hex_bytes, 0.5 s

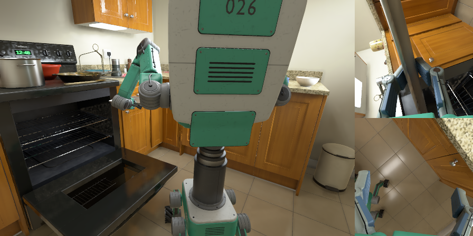R 571 70 1320, -3 94 34, 100 0 9, 116. L -284 305 1194, 14 27 95, -4 96 -27, 5. Base. Camera 1105, 1 32 95, 100 -2 0

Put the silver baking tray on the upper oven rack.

8008008008008008000007DAD2976C80A4A4723FFF800800800
